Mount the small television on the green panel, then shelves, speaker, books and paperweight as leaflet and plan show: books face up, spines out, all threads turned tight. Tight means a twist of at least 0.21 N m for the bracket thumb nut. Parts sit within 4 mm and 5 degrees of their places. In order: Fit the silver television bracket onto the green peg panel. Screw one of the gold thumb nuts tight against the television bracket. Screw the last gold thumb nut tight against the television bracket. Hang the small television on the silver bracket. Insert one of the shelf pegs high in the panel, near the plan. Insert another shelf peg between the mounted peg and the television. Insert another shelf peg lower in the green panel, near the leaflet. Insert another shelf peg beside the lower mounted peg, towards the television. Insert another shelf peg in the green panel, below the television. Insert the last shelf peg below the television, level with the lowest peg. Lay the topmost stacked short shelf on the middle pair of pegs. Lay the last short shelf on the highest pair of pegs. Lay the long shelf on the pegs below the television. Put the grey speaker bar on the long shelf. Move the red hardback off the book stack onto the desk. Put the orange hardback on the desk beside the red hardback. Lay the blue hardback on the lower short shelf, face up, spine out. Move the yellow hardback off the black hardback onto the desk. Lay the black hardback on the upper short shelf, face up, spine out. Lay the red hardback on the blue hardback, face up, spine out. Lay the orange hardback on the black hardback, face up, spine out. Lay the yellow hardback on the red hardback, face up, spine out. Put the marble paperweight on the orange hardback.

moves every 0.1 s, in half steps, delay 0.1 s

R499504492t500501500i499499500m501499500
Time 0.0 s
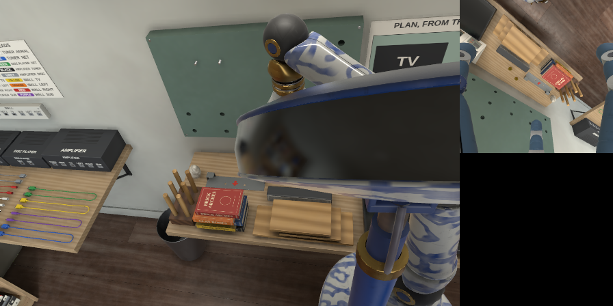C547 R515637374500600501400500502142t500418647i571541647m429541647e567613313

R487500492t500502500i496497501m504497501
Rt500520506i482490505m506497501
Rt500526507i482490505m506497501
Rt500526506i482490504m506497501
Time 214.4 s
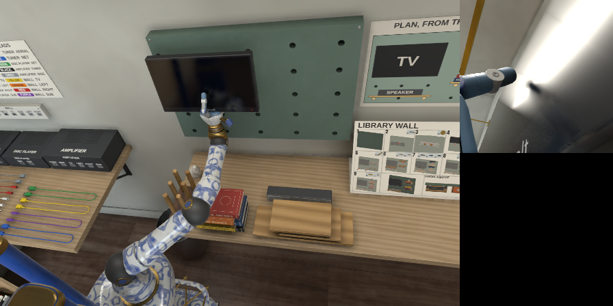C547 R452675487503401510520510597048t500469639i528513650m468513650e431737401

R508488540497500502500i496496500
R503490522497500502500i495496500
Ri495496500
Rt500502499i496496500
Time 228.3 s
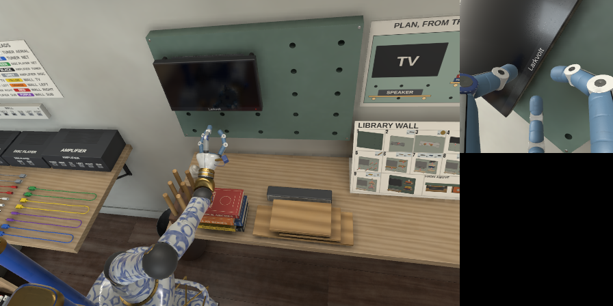C547 R449712472520456587506590544042t500468646i524514646m476514646e418708344

R498456501i505503502m495503502e498458501
R500446500t500495502e494452501
R500448500e496454500
R500456500e498456501
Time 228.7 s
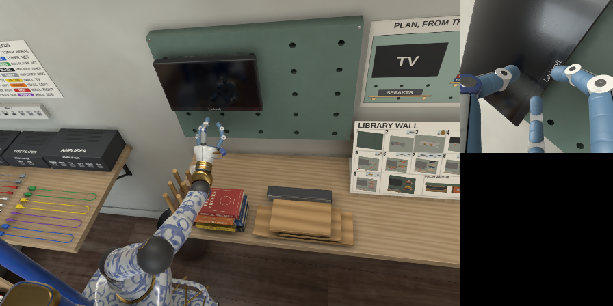C547 R448701472520456587506590544045t500469647i526515647m474515647e418699344

R500460500e501458502
R500458500e501458502
R500458500e501458502
R500458500e500458500
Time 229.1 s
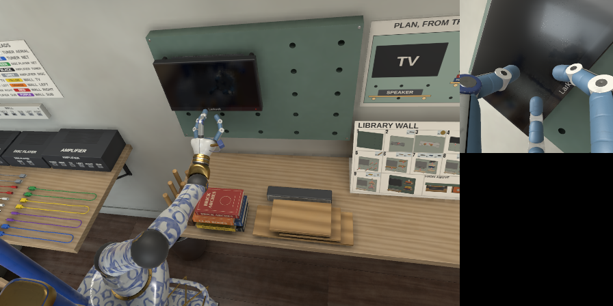C547 R449692472520456587506590544046t500469647i527515647m474515647e417690344

R500460500e503460501
R500456500e500458500
R500456500e500458500
R500460500e501460502
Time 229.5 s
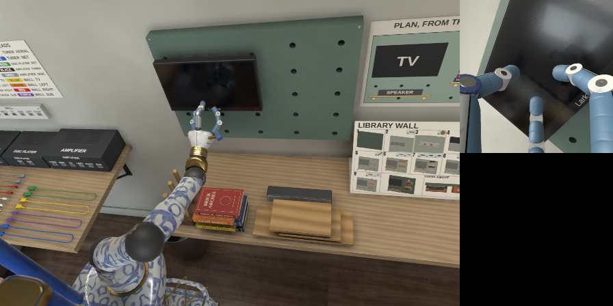C547 R449683472520456587506590544046t500469647i527515647m474515647e418680344

R500460500e501460502
R498458501e500460500
R500458500e500460500
R500462500e501460502
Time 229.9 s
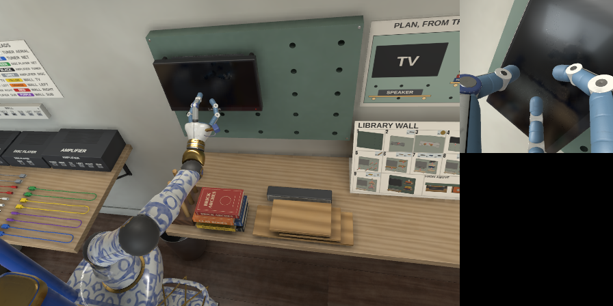C547 R448674472520456587506590544046t500469647i527515647m474515647e418672344

R500464500e503462501
R500472500e507466501
R500482500e505478502
Re503492501
